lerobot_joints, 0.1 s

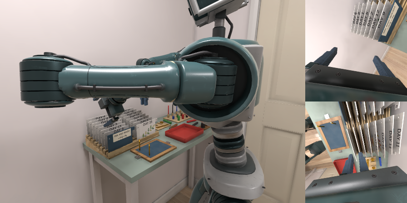R joints 122 67 -123 121 -81 82 -12, 381 -295 218, 0 -1 -100, 88 -47 0, 17. L joints 93 30 -102 126 29 -67 -4, 470 -7 243, 73 -38 -56, -50 26 -83, 110. Torso joints 480. Base. Camera 62 627 452, 27 -93 -23, -96 -28 -1
{"right_j1.pos": 122.0, "right_j2.pos": 66.9, "right_j3.pos": -122.8, "right_j4.pos": 120.7, "right_j5.pos": -81.4, "right_j6.pos": 81.8, "right_j7.pos": -12.5, "right_grip.pos": 15, "left_j1.pos": 92.9, "left_j2.pos": 30.0, "left_j3.pos": -101.9, "left_j4.pos": 126.2, "left_j5.pos": 28.9, "left_j6.pos": -67.2, "left_j7.pos": -3.6, "left_grip.pos": 100, "t1.pos": 479.5, "forward.pos": 0.0, "left.pos": 0.0, "turn_left.pos": 0.0}

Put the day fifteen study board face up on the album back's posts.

{"right_j1.pos": 122.0, "right_j2.pos": 66.9, "right_j3.pos": -122.8, "right_j4.pos": 120.7, "right_j5.pos": -81.5, "right_j6.pos": 81.7, "right_j7.pos": -12.5, "right_grip.pos": 15, "left_j1.pos": 92.8, "left_j2.pos": 30.0, "left_j3.pos": -101.9, "left_j4.pos": 126.2, "left_j5.pos": 28.9, "left_j6.pos": -67.2, "left_j7.pos": -3.6, "left_grip.pos": 100, "t1.pos": 479.5, "forward.pos": -0.2, "left.pos": 0.2, "turn_left.pos": 0.0}
